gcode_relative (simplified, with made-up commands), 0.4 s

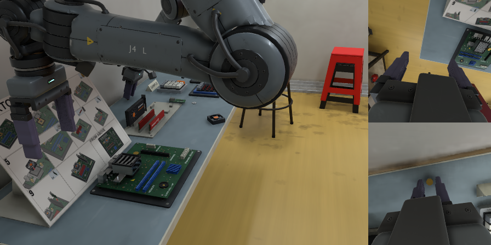R 454 -579 26, 34 -2 -94, -5 -100 0, 28. L 212 242 265, 0 0 -100, 0 -100 0, 94. Base. Camera -187 721 550, 27 -86 -42, -96 -27 -5

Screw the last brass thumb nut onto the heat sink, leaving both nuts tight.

T1 G91 G1 X1.5 Y-0.3 Z-3.6
